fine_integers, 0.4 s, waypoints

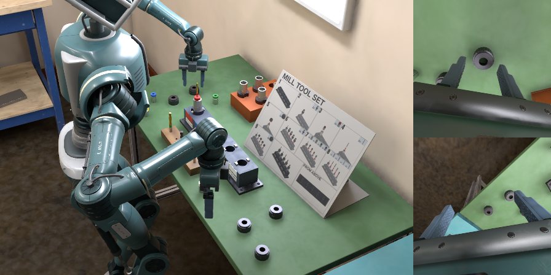R 261 -450 1029, 0 0 -100, 29 96 -1, 110. L 375 364 867, -1 0 -100, 95 -31 -1, 58. Base. Camera 35 -1441 2014, 17 77 -61, 98 -21 0
26119,-44995,102929,-4583,-31046,77,11000,37467,36393,86724,-25302,-18433,152,5789,0,0,0

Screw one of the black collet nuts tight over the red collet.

26127,-44993,102935,-4585,-31047,77,11000,37520,36481,84403,-25302,-18439,140,5789,5,0,0
